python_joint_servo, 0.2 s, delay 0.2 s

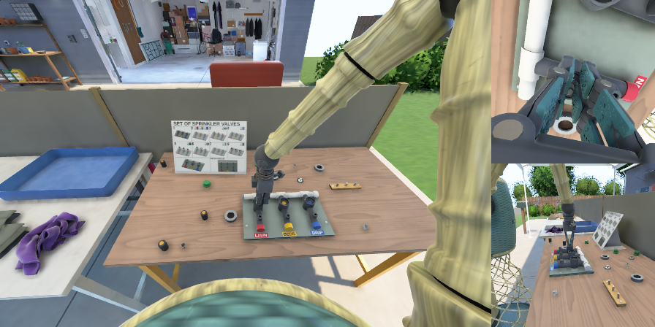R joints 139 10 26 126 -55 -30 153, 565 -76 90, 0 0 -100, -100 -5 0, 10. Torso joints 608. Base. Head 0 41. Camera 134 -1 665, 76 -1 -65, -1 -100 0
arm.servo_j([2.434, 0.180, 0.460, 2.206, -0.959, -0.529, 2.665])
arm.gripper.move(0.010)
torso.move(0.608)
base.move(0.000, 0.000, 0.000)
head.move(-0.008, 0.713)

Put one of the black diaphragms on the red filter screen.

arm.servo_j([2.427, 0.173, 0.454, 2.205, -0.965, -0.517, 2.671])
arm.gripper.move(0.008)
